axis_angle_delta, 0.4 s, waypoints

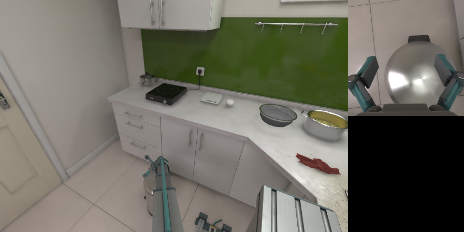R 557 -537 489, 61 -5 -79, -8 -100 0, 96. Base. Head -62 32. Camera -3 91 1503, 40 -75 -53, -88 -47 0

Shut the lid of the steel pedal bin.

position: -1.0 0.6 1.6; rotation: 0.05 1.00 0.05 0.4
base: 0.0 0.0 0.0
head: 0.1 0.1
